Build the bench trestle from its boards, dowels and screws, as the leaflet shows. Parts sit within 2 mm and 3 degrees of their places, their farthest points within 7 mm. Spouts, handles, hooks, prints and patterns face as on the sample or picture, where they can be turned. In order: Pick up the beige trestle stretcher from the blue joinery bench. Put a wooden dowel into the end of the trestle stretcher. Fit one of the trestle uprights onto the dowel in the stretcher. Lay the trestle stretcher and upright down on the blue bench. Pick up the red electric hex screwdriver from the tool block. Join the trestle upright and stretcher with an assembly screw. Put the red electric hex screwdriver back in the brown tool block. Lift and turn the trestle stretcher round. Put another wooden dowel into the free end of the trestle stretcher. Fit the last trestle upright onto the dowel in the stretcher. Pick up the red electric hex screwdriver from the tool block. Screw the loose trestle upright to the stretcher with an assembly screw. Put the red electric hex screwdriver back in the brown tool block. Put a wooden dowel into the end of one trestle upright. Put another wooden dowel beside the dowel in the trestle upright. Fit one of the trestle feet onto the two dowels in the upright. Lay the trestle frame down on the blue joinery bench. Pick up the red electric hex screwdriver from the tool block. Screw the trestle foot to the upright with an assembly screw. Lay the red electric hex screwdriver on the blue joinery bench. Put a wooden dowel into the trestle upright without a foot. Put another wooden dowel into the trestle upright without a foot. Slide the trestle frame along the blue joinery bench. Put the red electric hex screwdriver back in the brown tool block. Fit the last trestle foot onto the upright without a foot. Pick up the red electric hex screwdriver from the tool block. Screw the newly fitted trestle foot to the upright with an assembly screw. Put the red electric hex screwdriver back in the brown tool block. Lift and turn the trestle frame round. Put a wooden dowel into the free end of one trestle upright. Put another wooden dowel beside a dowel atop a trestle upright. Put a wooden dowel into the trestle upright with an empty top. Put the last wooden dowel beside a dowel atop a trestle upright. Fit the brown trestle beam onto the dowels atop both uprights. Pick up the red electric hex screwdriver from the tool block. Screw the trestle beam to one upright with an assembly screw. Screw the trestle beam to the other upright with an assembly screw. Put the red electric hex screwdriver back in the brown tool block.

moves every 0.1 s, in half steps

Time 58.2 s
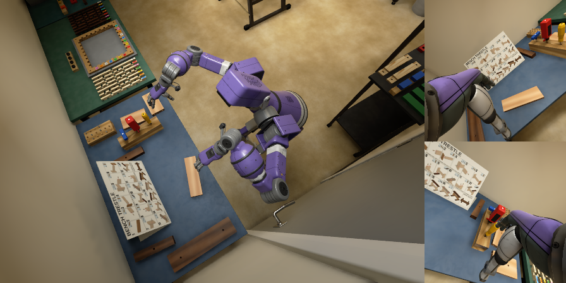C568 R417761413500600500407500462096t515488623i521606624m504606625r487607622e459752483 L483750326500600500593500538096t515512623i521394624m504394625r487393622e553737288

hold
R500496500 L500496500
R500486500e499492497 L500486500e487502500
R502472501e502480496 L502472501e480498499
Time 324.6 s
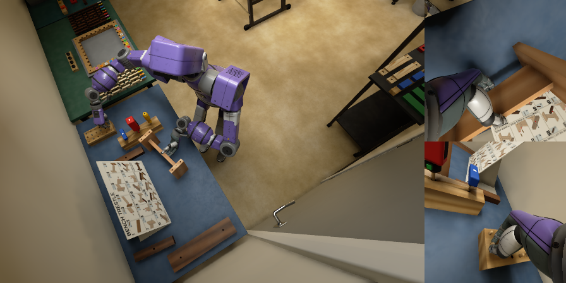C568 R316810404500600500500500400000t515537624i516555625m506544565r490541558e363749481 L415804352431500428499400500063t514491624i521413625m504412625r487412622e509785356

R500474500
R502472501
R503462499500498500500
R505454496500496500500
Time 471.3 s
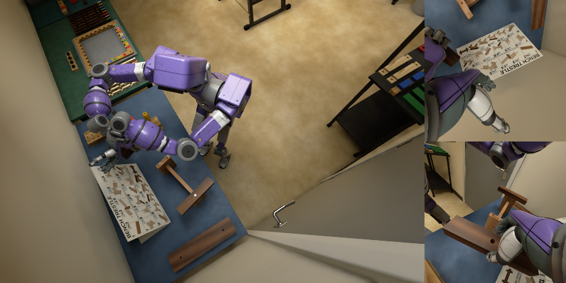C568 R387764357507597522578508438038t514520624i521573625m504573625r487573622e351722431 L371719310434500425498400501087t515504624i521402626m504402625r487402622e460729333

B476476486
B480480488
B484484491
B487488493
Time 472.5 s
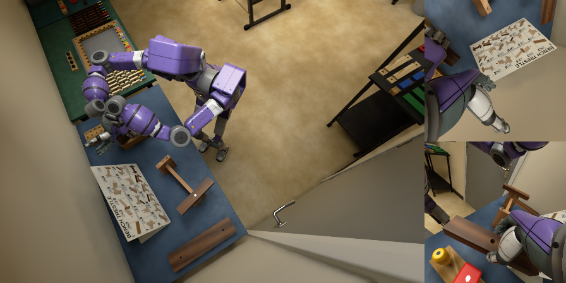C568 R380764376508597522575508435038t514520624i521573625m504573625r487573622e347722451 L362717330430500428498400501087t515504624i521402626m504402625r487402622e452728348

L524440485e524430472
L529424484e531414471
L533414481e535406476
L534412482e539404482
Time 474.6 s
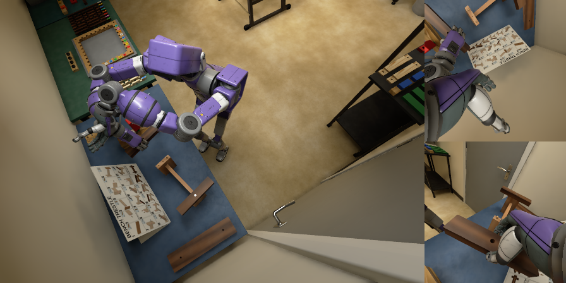C568 R394766359507597522578509438038t515520624i521573625m504573625r488573621e349724431 L375684323431500428498400501087t515504624i521402626m504402625r487402622e466692342

R568508418498494499500e531498403
R568506418
R567508420499500502500
R565506424499504502500
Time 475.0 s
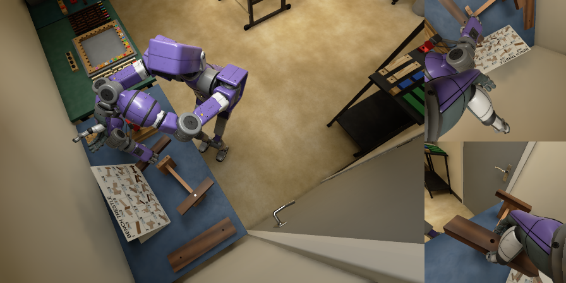C568 R410768339506597523580509440038t515520624i521573625m504573625r488573621e356724410 L375684323431500428498400501087t515504624i521402626m504402625r487402622e466692342

R563504432498508499500
R555504443498510499500
R538502459498510499500
R523500474500508500500
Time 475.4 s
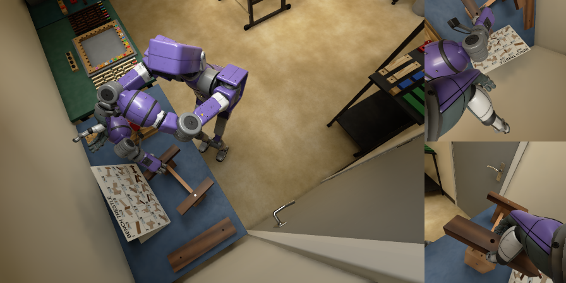C568 R421769328508597522575509435038t515520624i521573625m504573625r488573621e365725398 L375684323431500428498400501087t515504624i521402626m504402625r487402622e466692342

R510498490
hold
hold
hold
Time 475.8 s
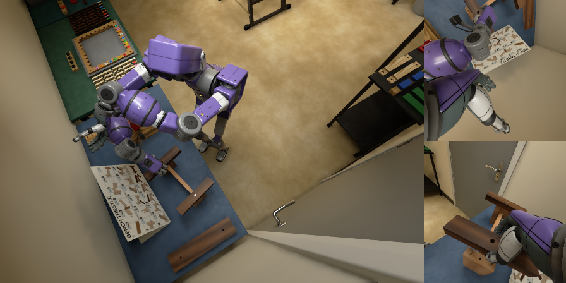C568 R421769328508597522575509434038t515520624i521573625m504573625r488573621e366724397 L375684323430500428498400501087t515504624i521402626m504402625r487402622e466692342

R491506513501502498500
R482512525502502496500
R479518527502502496500t500534489m501490498r500495499
R483520523502502496500
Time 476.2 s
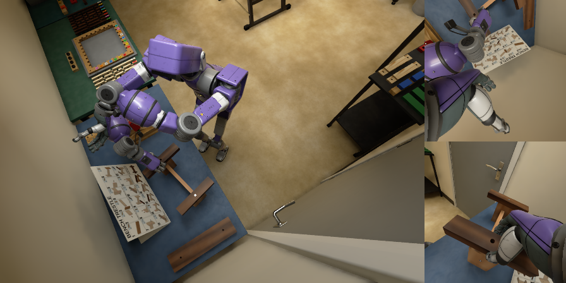C568 R418772332510597523574508433038t515520624i521573625m504573626r488573622e362726401 L375684323430500428498400501087t515504624i521402626m504402625r487402622e466692341

R491520513
R496518503
R500516500
R500512500
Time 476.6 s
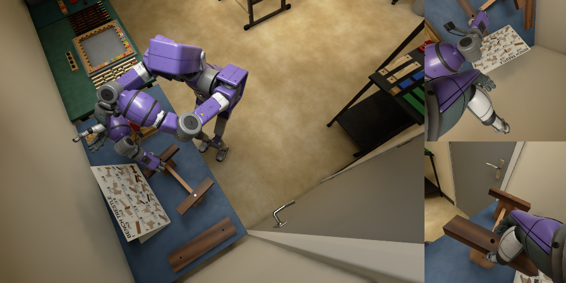C568 R417776333511597523574508433038t515520624i521573625m504573626r488573622e361728403 L375684323430500428498400501087t515504624i521402626m504402625r487402622e466692342

hold
hold
hold
R500510500t503546480i499472491m500485495r500493498
R500518500t504550476i499470489m500484494r501492498
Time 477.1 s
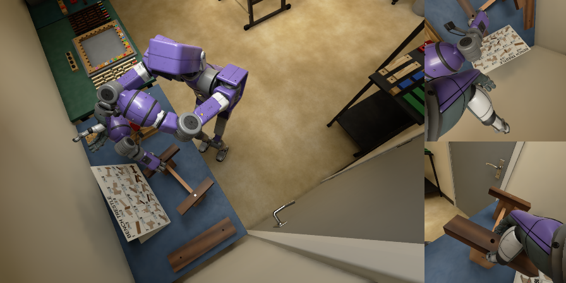C568 R418776333511597523574507433038t515520624i520573625m504573626r487573621e361729403 L375684323430500428498400501087t515504624i521402626m504402625r487402622e466692341

R499522502t505553474i500467488m500481494
R499524502m501482495
R499530502
R500532504i488469488
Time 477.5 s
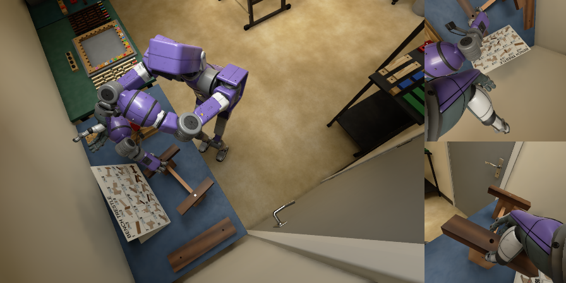C568 R418778332511597522573507432037t517518625i534570625m505571625r488571621e362730403 L375684323430500428498400501087t515504624i521402626m504402625r487402622e466692341

R499534506t505555473i486472490m499483494
R498536504502498501500
R498536504i497469488r500494499
hold
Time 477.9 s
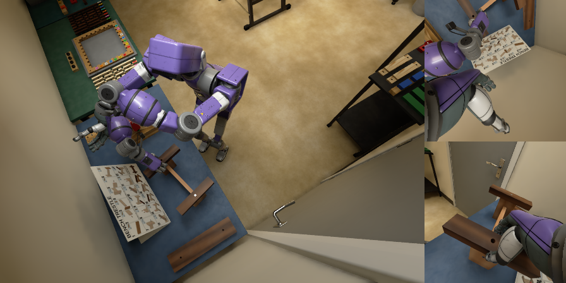C568 R418780333512597522574506433037t515519624i521571625m503571625r488571621e362731403 L375684323430500428498400501087t515504624i521402626m504402625r487402622e466692341

R496530503
hold
R496526503
R496514503
R496504503t504543484i500476493m501487496r500496499
R496502503t501516497i500491498m501495499r500498500
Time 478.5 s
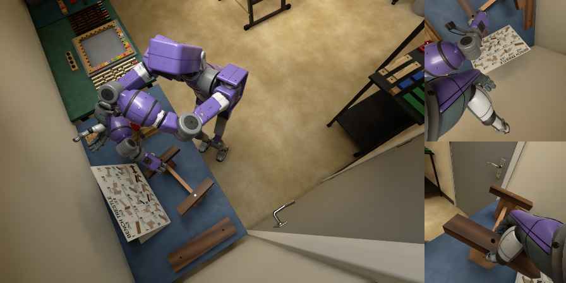C568 R418780333511597522574507433037t515519625i520571625m503571625r488571621e362731403 L375684323431500428498400501087t515504624i521402626m504402625r487402622e466692341

Rt500499500i500501500m501500500r500501500
Rt500499500m500501500
Rt500498500i500501500m500501500r500502500
Rt500498500i500501500m499501500r500502500
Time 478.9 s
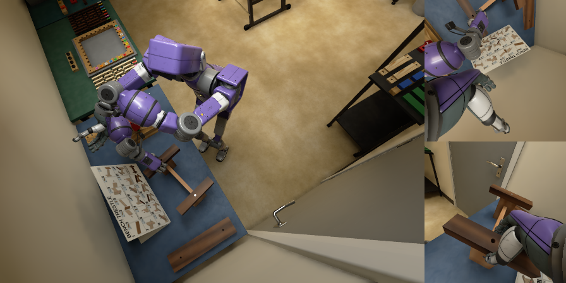C568 R418780333511597523574507433043t515516625i520574625m504573625r488573621e361730403 L375683323430500428498400501087t515504624i521402626m504402625r487402622e466692342

Rt500494499i500505500m500505500r500506500
Rt500492500i500512500m500511500r500511500
Rt500492500i500515500m501515500r500513500
Rt500496500i501508500m501508500r500507500
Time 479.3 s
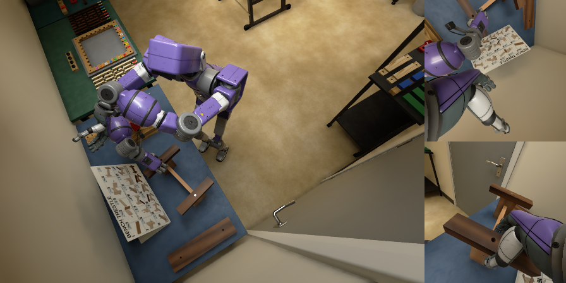C568 R417780333511597523574508433057t515510624i520582626m503581625r487581621e361730403 L375683323430500428498400501087t515504624i521402626m504402625r487402622e466692342

Rt500499500i501501500m500502500
Rm500498500
Rt500501500i500498500
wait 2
L521508491t500502500i500498500m500498500r500498500
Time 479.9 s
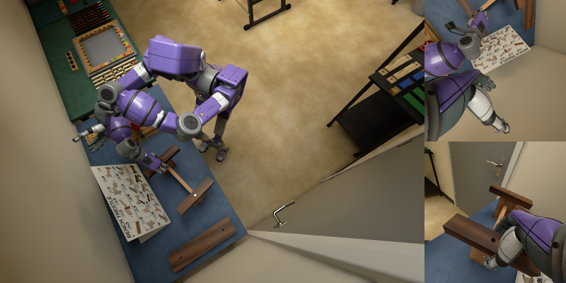C568 R417780333511597523574508433063t515508624i521586625m504586626r487586621e361730403 L375683323430500428498400501087t515504624i521402626m504402625r487402622e466692342

L542518481500502500500
L562536472504504500500
L571552468509504500500
L576562468512504499500
